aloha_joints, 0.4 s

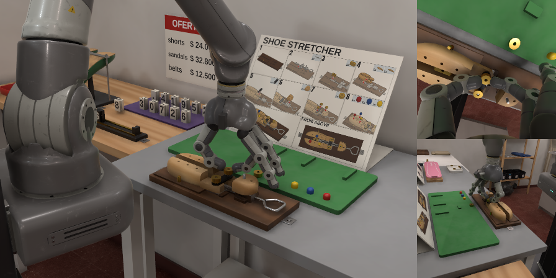R joints -47 21 -45 130 14 43 26, 452 43 54, 0 0 -100, 59 -81 0, 14, tips 0 -20 158, 30 108 169, 0 17 160, -30 108 169. Torso joints 745. Camera -159 -745 547, 53 75 -39, 82 -57 1
[-0.826, 0.366, -0.792, 2.277, 0.246, 0.752, 0.455, 0.09, 0.000, -0.020, 0.158, 0.030, 0.108, 0.169, 0.000, 0.017, 0.160, -0.030, 0.108, 0.169, 0.745]

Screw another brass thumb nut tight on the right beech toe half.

[-0.631, 0.317, -0.572, 2.277, 0.116, 0.717, -0.216, 0.13, 0.000, -0.023, 0.158, 0.030, 0.108, 0.169, 0.000, 0.019, 0.160, -0.030, 0.108, 0.169, 0.745]
